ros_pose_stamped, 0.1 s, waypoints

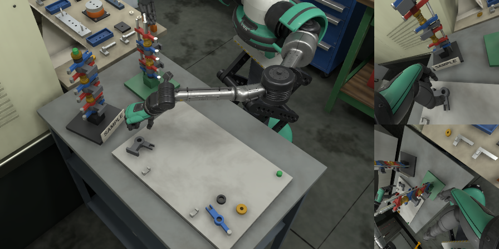R 403 -235 247, -2 99 -17, 40 -15 -90, 96, tips 15 -12 123, 21 106 124, 4 106 125, -13 107 122, -28 104 102. L 666 158 113, -3 -7 -100, -75 66 -2, 28, tips 15 -17 124, 15 -76 126, 7 -44 74, -10 -40 66, -22 -39 59. Base. Camera 918 925 1079, -31 -55 -77, -86 50 -1
right_pose: {position: {x: 0.4035, y: -0.2354, z: 0.2472}, orientation: {x: -0.747, y: -0.163, z: -0.126, w: 0.632}}
right_gripper: {position: 0.0960}
right_thumb: {thumb_x: 0.0150, thumb_y: -0.0120, thumb_z: 0.1231}
right_index: {index_x: 0.0211, index_y: 0.1057, index_z: 0.1242}
right_middle: {middle_x: 0.0040, middle_y: 0.1062, middle_z: 0.1253}
right_ring: {ring_x: -0.0125, ring_y: 0.1067, ring_z: 0.1216}
right_little: {little_x: -0.0282, little_y: 0.1044, little_z: 0.1022}
left_pose: {position: {x: 0.6657, y: 0.1579, z: 0.1129}, orientation: {x: 0.414, y: -0.909, z: 0.024, w: 0.028}}
left_gripper: {position: 0.0279}
left_thumb: {thumb_x: 0.0151, thumb_y: -0.0171, thumb_z: 0.1242}
left_index: {index_x: 0.0152, index_y: -0.0762, index_z: 0.1256}
left_middle: {middle_x: 0.0067, middle_y: -0.0438, middle_z: 0.0739}
left_ring: {ring_x: -0.0099, ring_y: -0.0404, ring_z: 0.0661}
left_little: {little_x: -0.0217, little_y: -0.0392, little_z: 0.0591}
base: {forward: 0.0000, left: 0.0000, turn_left: 0.000}

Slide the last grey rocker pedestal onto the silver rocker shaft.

right_pose: {position: {x: 0.4037, y: -0.2356, z: 0.2470}, orientation: {x: -0.746, y: -0.163, z: -0.126, w: 0.633}}
right_thumb: {thumb_x: 0.0149, thumb_y: -0.0119, thumb_z: 0.1231}
right_ring: {ring_x: -0.0126, ring_y: 0.1067, ring_z: 0.1216}
right_little: {little_x: -0.0282, little_y: 0.1043, little_z: 0.1022}
left_pose: {position: {x: 0.6790, y: 0.1715, z: 0.0969}, orientation: {x: 0.386, y: -0.922, z: 0.010, w: 0.013}}
left_gripper: {position: 0.0276}
left_thumb: {thumb_x: 0.0151, thumb_y: -0.0169, thumb_z: 0.1243}
left_index: {index_x: 0.0153, index_y: -0.0763, index_z: 0.1256}
left_middle: {middle_x: 0.0067, middle_y: -0.0438, middle_z: 0.0740}
left_ring: {ring_x: -0.0100, ring_y: -0.0404, ring_z: 0.0654}
left_little: {little_x: -0.0215, little_y: -0.0392, little_z: 0.0591}
base: {forward: 0.0000, left: -0.0003, turn_left: -0.001}
